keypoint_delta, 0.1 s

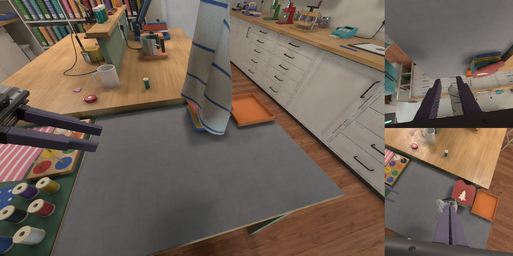R 44 -41 270, -19 89 42, 87 -5 49, 2. L -210 231 197, 79 57 20, -25 0 97, 35. Base. Head 0 46. Camera 1258, 0 72 70, 100 0 0

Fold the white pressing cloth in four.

R500500501503500501495500497 L500500500 B500500500 E500501
